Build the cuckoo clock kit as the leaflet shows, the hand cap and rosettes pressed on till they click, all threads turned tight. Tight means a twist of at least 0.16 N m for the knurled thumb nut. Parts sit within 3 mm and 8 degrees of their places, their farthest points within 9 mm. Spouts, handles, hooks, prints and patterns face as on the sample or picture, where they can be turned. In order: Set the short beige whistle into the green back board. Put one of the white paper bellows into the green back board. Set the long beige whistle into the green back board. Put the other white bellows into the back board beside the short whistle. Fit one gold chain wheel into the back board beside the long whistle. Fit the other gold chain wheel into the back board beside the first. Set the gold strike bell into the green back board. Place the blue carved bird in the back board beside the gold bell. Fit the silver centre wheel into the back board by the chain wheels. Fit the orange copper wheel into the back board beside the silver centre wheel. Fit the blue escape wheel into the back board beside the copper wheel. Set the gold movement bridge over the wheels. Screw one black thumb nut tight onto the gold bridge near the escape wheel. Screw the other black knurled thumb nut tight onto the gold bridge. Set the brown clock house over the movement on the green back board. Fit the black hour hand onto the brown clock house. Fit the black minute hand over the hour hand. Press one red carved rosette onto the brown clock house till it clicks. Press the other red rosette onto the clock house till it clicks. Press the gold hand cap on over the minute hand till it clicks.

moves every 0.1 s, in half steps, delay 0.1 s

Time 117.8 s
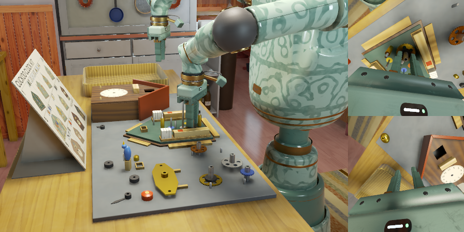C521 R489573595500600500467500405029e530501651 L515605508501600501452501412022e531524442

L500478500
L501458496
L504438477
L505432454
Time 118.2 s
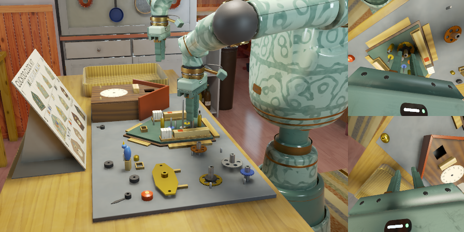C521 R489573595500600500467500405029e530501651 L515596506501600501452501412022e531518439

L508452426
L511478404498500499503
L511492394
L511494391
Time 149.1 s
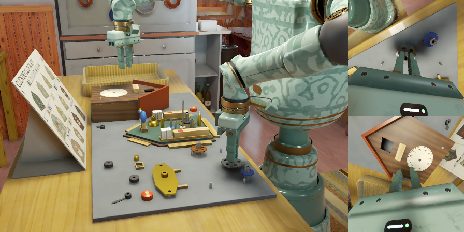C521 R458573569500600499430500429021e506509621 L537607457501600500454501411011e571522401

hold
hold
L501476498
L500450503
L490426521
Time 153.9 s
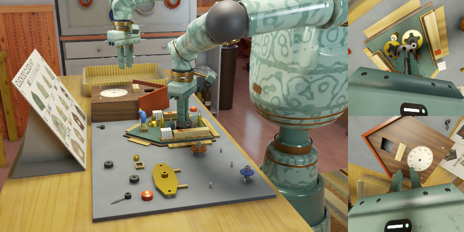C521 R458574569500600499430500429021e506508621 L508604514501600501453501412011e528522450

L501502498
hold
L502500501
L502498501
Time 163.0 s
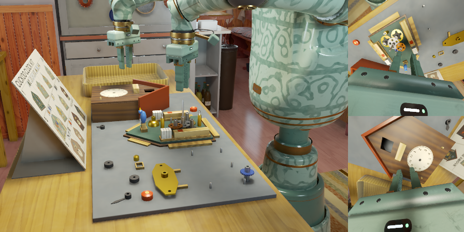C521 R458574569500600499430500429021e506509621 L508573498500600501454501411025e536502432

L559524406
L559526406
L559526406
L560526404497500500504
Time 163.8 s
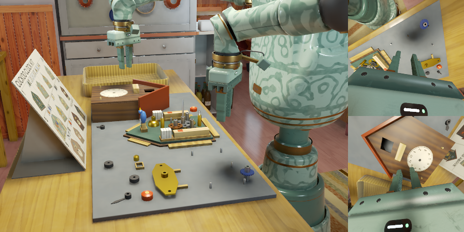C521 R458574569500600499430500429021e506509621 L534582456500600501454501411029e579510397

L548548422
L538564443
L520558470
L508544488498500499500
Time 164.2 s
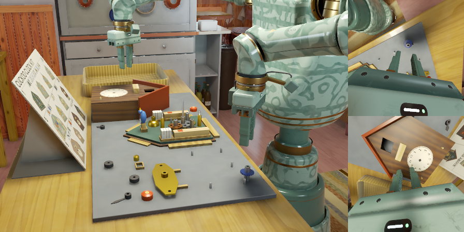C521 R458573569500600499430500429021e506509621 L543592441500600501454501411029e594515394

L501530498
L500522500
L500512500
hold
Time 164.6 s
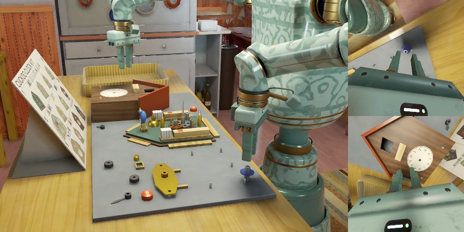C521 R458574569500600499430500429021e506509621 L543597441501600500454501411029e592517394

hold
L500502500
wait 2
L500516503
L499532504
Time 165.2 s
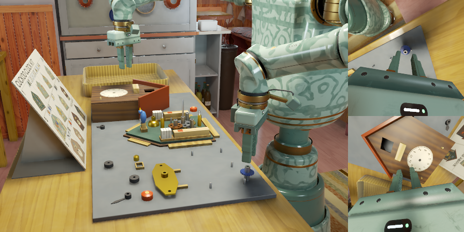C521 R458574569500600499430500429021e506509621 L543598441501600500454501411029e592517395

L497536503
L500532500
L502524501
L502518501
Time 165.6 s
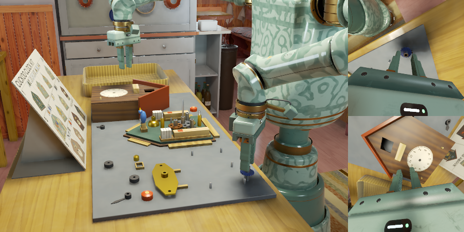C521 R458574569500600499430500429021e506509621 L543605441501600500454501411029e589519395

L500510500
hold
hold
L503502500500500500471
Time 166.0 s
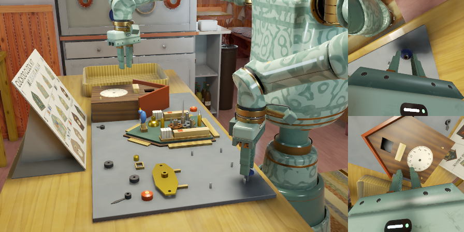C521 R458574569500600499430500429021e506509621 L543606441501600500454501411029e589520395

hold
hold
L500502500
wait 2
L500480500
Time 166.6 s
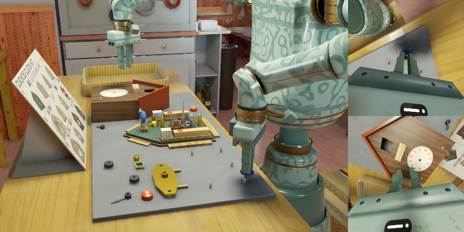C521 R458574569500600499430500429021e506509621 L543606441501600500454501411011e589520395

L499454504
L489434522
L475428542
L460448566e423474516
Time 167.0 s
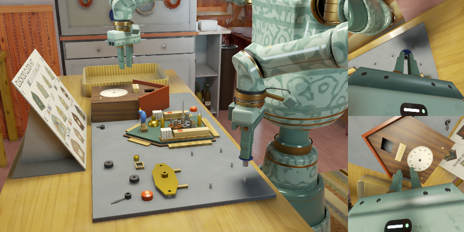C521 R458573569500600499430500429021e506509621 L541593445501600500454500411011e587516395

L449472585e393478530
L444484594e382480544
L445486595502500501500
L447486594
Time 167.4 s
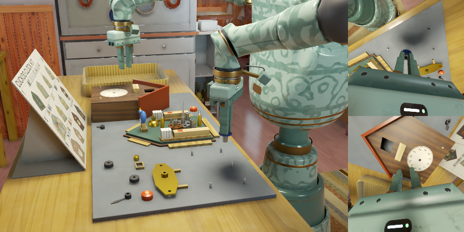C521 R458574569500600500430500429021e506509621 L529588464501600500454500411011e563512404

L445486595
L444488594
L444488594
L444486594
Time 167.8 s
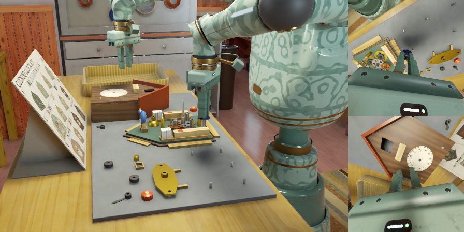C521 R458574569500600500430500429021e506509621 L517585484501600500454500411011e544509420

L445486592
L445486592
L446490591
L447504587
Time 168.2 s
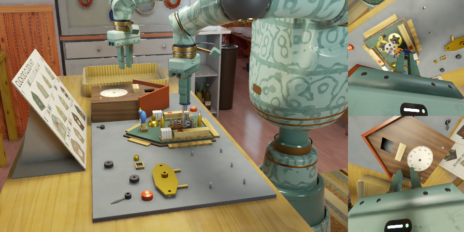C521 R458574569500600500430500429021e506509621 L506582503501600499454500411011e531508439

L454522576
L471538546
L487546518
L496538502
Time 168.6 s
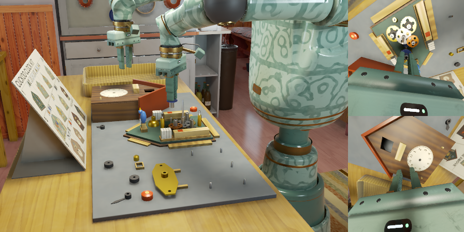C521 R458574569500600499430500429021e506509621 L499589515501600500454500411011e527513451

L500524497
hold
L500504500
hold
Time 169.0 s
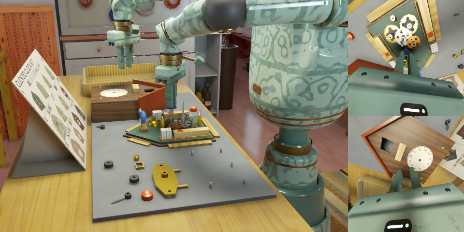C521 R458574569500600499430500429021e506509621 L499592514501600500454500411011e527515451

hold
hold
L500508500
L498514499503500500500
L500518500
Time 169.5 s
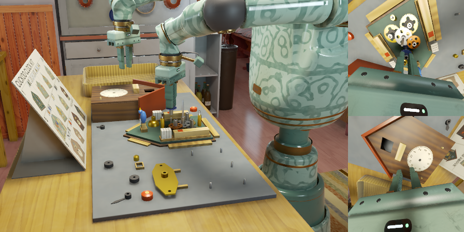C521 R458574569500600499430500429021e506509621 L499593515501600501454501411011e527517451

L501520498
L503524500
L500528500
L502532501
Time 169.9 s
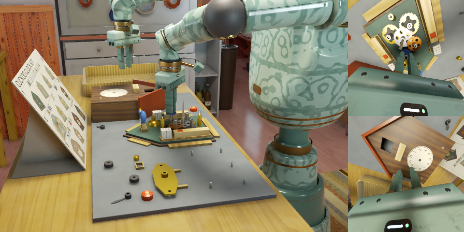C521 R458574569500600499430500429021e506509621 L499598514501600501454501411011e527520451

L503534500
L501528498
L501520498
L500510500
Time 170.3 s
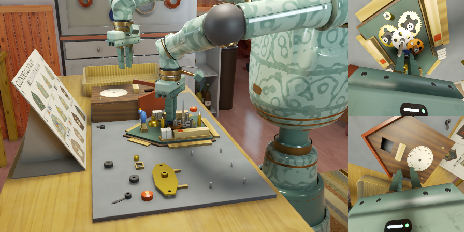C521 R458574569500600499430500429021e506509621 L499603514501600501454501411011e527524452

hold
hold
hold
L502506501500500500511
hold
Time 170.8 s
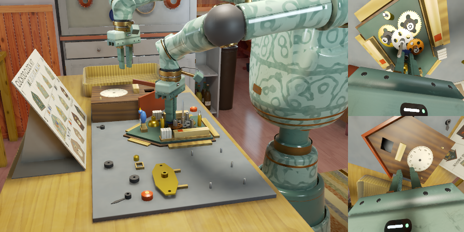C521 R458574569500600499430500429021e506509621 L499603514501600501454501411020e527524452

hold
hold
L501490498
L501466498
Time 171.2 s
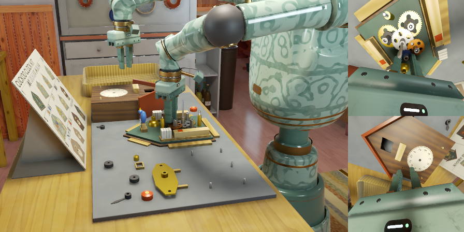C521 R458574569500600499430500429021e506509621 L499603514501600501454501411022e527523452

L499442489
L499424467
L498434441500500500503
L495466410
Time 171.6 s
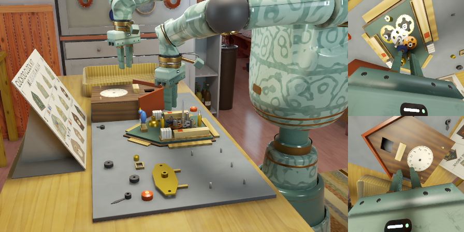C521 R458574569500600499430500429021e506509621 L498589508500600501454501411025e529514445

L495492391
L494502387498500499500
L492504389498500499504
L494506387
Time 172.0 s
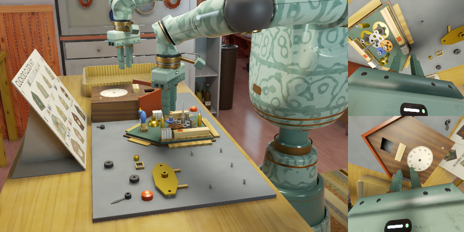C521 R458574569500600499430500429021e506509621 L497588484501600501454501411029e538514428

L495504388
L495504388
L495504388497500500504
L494504390
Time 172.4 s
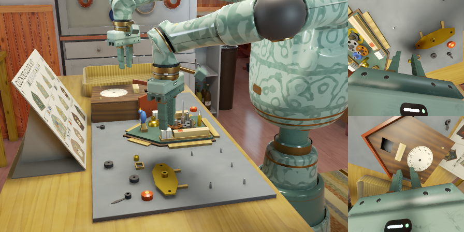C521 R458574569500600499430500429021e506509621 L495588461501600501454501411033e549515415

L495518398
L496540412
L498552441
L499548473
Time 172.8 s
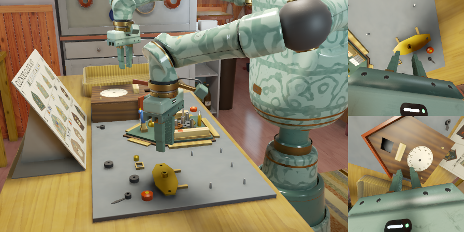C521 R458573569500600499430500429021e506509621 L494594443501600501453501411033e554518410

L500536494
L500526503
L500516500
hold
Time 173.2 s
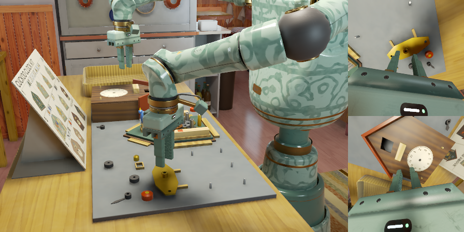C521 R458574569500600499430500429021e506509621 L494601441501600500453500411033e555522410

hold
hold
L502502501
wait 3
L500516503
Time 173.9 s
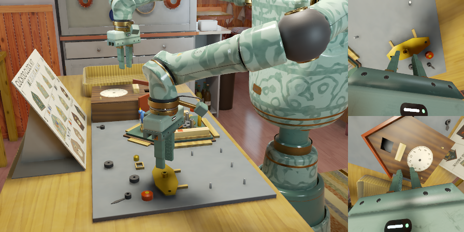C521 R458574569500600499430500429021e506509621 L494601442501600500454500411033e555522410

L499530504
L499536502
L499532502
L500524500
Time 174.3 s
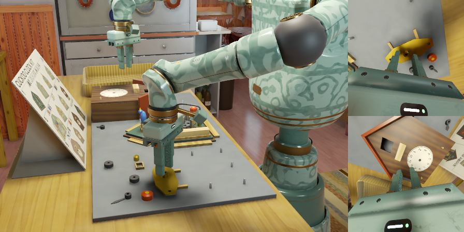C521 R458574569500600499430500429021e506509621 L494608442501600500453501411033e554526412

L501516498
L502508501
L502504501
hold
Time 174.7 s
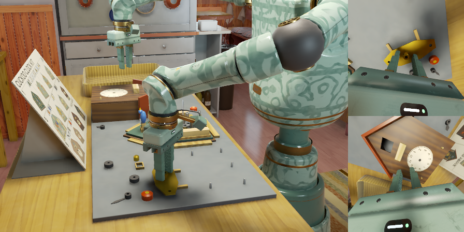C521 R458574569500600499430500429021e506509621 L494610442500600500454500411033e554527412

L500502500500500500467
hold
hold
hold
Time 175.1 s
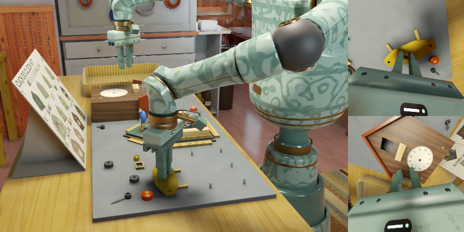C521 R458574569500600499430500429021e506509621 L494610442501600500454500411015e553527412

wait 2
L502478501
L502452504500502500500
L503430518500510500500
L509422536500522500500e498454496
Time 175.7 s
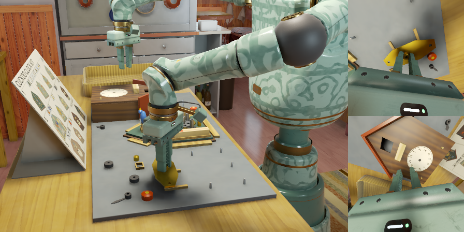C521 R458574569500600499430500429021e506509621 L494601443500600500451500413015e554523411

L511438552500532500500e492462504
L512462560500536500500e487478510
L511476564500538500500e479488516
L512480563501538498500
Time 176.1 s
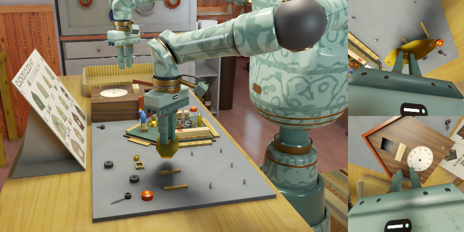C521 R458574569500600499430500429021e506509621 L496591455500600500431500428015e552517412

L512480563501540498500
L512478563500538500500
L514480564500538500500
L514480564500538500500
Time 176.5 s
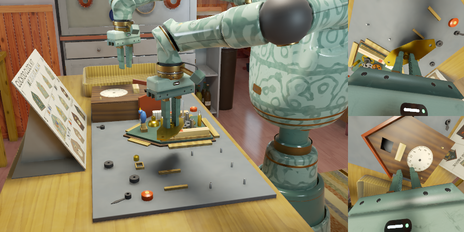C521 R458573569500600499430500429021e506509621 L499587467501600500415501448015e548516416

L512480560500538500500
L512480563500538500500
L512480563500538500500
L514480564500538500500
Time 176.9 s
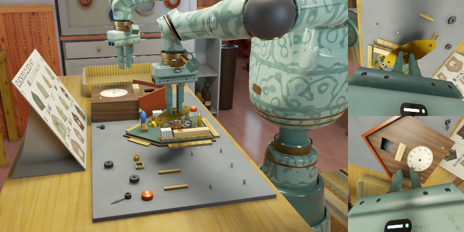C521 R458574569500600500430500429021e506509621 L501582482501600500403501477015e541514423

L512480563500538500500
L512480563502538501500
L514480561502538501500
L515480563500538500500
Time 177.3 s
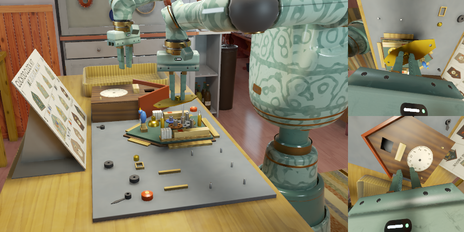C521 R458574569500600500430500429021e506509621 L504578494500600500400500502015e537513429

L512478563500538500500
L512480563501538498500
L512492563501538498500
L512508557500534500500
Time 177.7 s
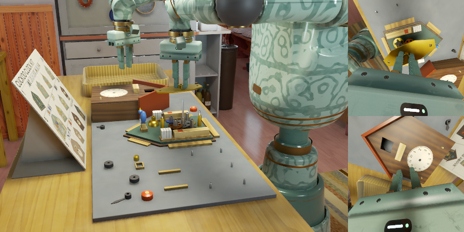C521 R458574569500600499430500429021e506509621 L506574507501600500405501531015e532511438

L510528540502524501500
L506542521502514501500
L502540507
L502526501
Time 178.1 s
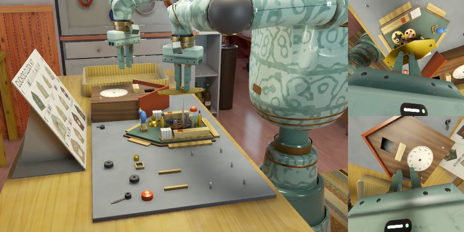C521 R458574569500600499430500429021e506509621 L508581514501600501411501546015e529517446

hold
hold
hold
L501502498
hold
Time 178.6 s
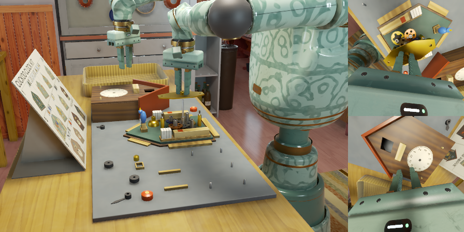C521 R458574569500600499430500429021e506509621 L508582515501600501411500545015e529518445

hold
hold
L500506500
L501510498
L503514500
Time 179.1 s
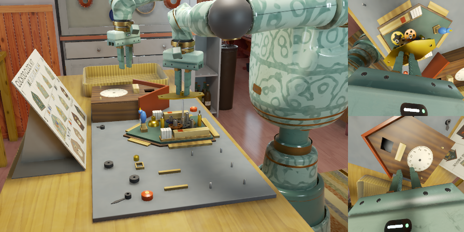C521 R458574569500600499430500429021e506509621 L508583514501600501411500545015e529519445

L503516500499498502500
L502518501
L500520500
L500526500
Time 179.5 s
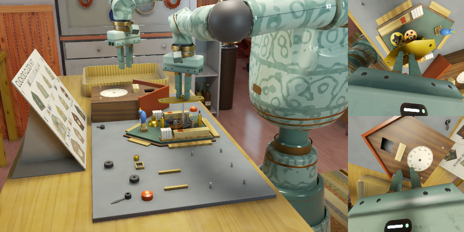C521 R458574569500600499430500429021e506509621 L508586514500600500410500545015e529522446

L501534498
L503536500
L503532500
L502524501
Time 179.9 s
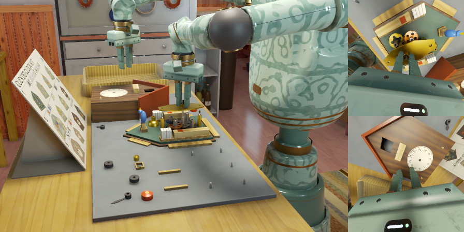C521 R458574569500600499430500429021e506509621 L508592514500600500410500544015e529525446

L500518500
L500516500
L503518500
L503516500
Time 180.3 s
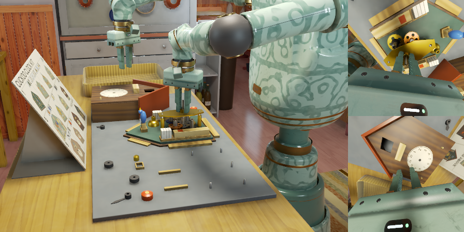C521 R458574569500600499430500429021e506509621 L508597514500600500410500545015e530529447

L500514500
L500508500
hold
hold
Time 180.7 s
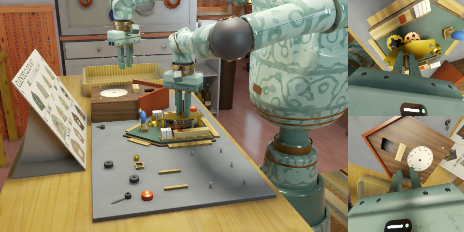C521 R458574569500600499430500429021e506509621 L508599514500600500410500544015e530530447

L502504501
L502502501500502500510
hold
L500502500500500500500
hold
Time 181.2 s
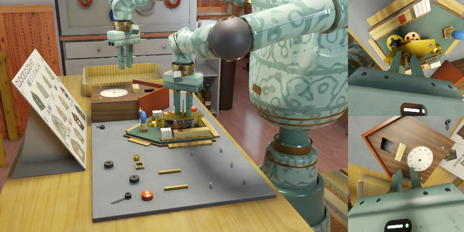C521 R458574569500600499430500429021e506509621 L508599514500600500411500545025e530530447

L501496498
L503476500
L502452501
L498424499
L496406492500496500500
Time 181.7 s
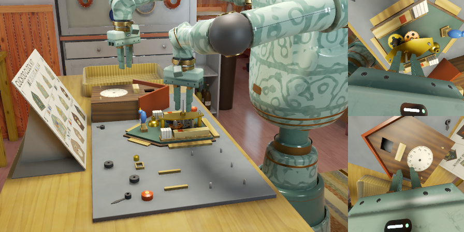C521 R458574569500600499430500429021e506509621 L508593514500600500411500545025e529526446

L489412470500486500500
L478434445498474499503
L470470427500466497500
L467500422501462498500
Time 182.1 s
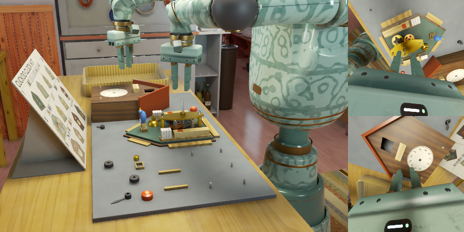C521 R458574569500600499430500429021e506509621 L504575506500600500405500533028e532512438

L466518419500462500500
L466522416499462502504
L468524418500462500500
L466524419500462500500
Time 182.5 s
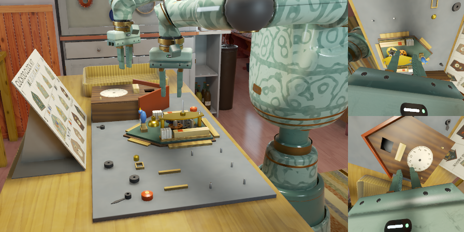C521 R458574569500600499430500429021e506509621 L497578489500600501400500505032e538514428

L466524419498462499500
L466522419497462500504
L466522419499462502500
L466524419500462500500
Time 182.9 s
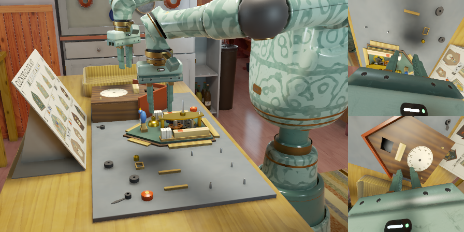C521 R458574569500600499430500429021e506509621 L490582472501600500403501476036e542516422

L466524419500462500500
L466524419499462502504
L468524420499462502500
L469526422500462500500
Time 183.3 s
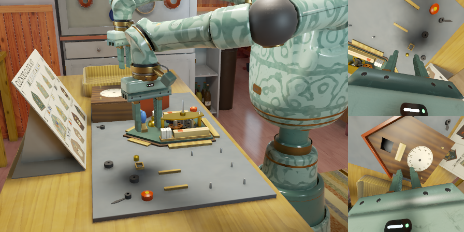C521 R458574569500600499430500429021e506509621 L482587454501600500413501450040e544519420

L472542431500466500500
L477560447499474502500
L486560470499486502500
L495544490
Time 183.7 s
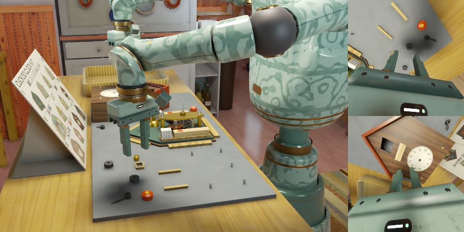C521 R458574569500600499430500429021e506509621 L477596442501600501426502433040e544523421

L500530500
L502520501
L500512503
L500506503
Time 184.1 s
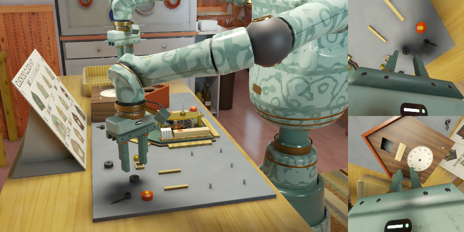C521 R458574569500600499430500429021e506509621 L476603440501600501427501431040e543527423

hold
hold
hold
L499516502
